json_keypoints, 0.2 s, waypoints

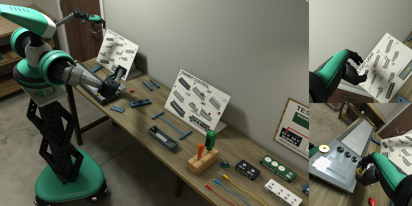R 447 -65 948, 0 0 -100, 2 100 0, 17, tips 15 30 124, 24 63 125, 6 62 125, -10 41 58, -21 40 53. L 603 283 1249, 35 2 -94, -88 34 -32, 40, tips 15 -19 124, 23 -74 125, 6 -74 126, -10 -40 66, -22 -39 60. Base. Camera -537 -1594 2232, 53 58 -62, 74 -67 2
{"right": {"points": [446.9, -64.8, 1068.4, 446.6, -83.8, 948.4, 447.3, -46.7, 948.3], "thumb": [15.3, 30.5, 123.8], "index": [24.1, 62.9, 125.1], "middle": [6.1, 62.2, 125.0], "ring": [-9.7, 41.3, 58.1], "little": [-21.5, 40.4, 53.0]}, "left": {"points": [560.6, 280.3, 1361.4, 576.5, 293.5, 1239.4, 629.5, 272.9, 1258.9], "thumb": [15.2, -19.3, 124.3], "index": [23.5, -74.4, 125.5], "middle": [6.2, -74.3, 125.7], "ring": [-9.6, -40.3, 65.9], "little": [-21.6, -39.2, 59.6]}, "base": [0.0, 0.0, 0.000]}

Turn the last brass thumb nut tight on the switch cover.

{"right": {"points": [445.2, -65.6, 1068.0, 440.5, -76.3, 948.1, 449.5, -55.7, 948.0], "thumb": [17.6, 42.2, 120.8], "index": [22.9, 56.9, 123.4], "middle": [6.4, 55.1, 122.3], "ring": [-9.7, 41.6, 57.5], "little": [-21.5, 41.3, 51.5]}, "left": {"points": [560.6, 280.3, 1361.4, 576.5, 293.5, 1239.4, 629.5, 273.0, 1258.9], "thumb": [15.3, -19.4, 124.3], "index": [23.6, -74.5, 125.7], "middle": [6.2, -74.4, 125.7], "ring": [-9.6, -40.4, 65.9], "little": [-20.7, -39.5, 59.5]}, "base": [0.0, -0.2, 0.000]}
